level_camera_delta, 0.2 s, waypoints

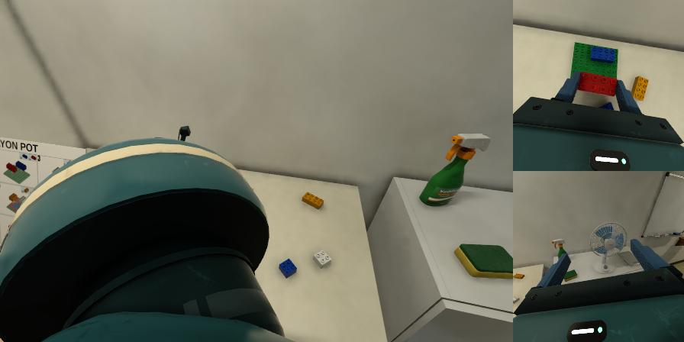R 488 35 -95, 57 7 82, 79 -30 -53, 110. L -173 451 579, 23 76 61, 94 -1 -34, 62. Base. Head 62 38. Camera 1288, 0 61 79, 100 0 0

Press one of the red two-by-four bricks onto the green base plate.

R500500500 L494539531500490500490 B500500500 E500500
